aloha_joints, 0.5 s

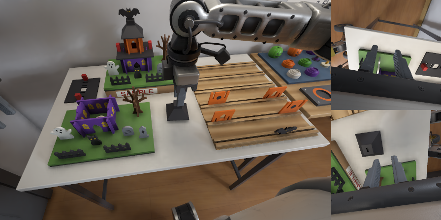R joints 89 44 -85 115 -89 94 -10, 390 -147 134, 0 0 -100, -99 15 0, 24. L joints 106 58 -108 98 98 -85 -63, 454 302 133, 0 1 -100, 98 -21 0, 34. Torso joints 349. Base. Head -17 50. Camera 114 -22 438, 61 -19 -77, -29 -96 0
[1.852, 1.013, -1.884, 1.718, 1.705, -1.484, -1.108, 0.31, 1.551, 0.761, -1.480, 2.011, -1.555, 1.645, -0.169, 0.22, 0.349, 0.000, 0.000, 0.000, -0.296, 0.874]

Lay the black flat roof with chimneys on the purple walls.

[1.720, 0.601, -1.861, 1.248, 1.751, -1.417, -1.130, 0.31, 1.560, 1.062, -1.477, 1.909, -1.552, 1.653, -0.571, 0.22, 0.349, 0.000, 0.000, 0.000, -0.296, 0.873]
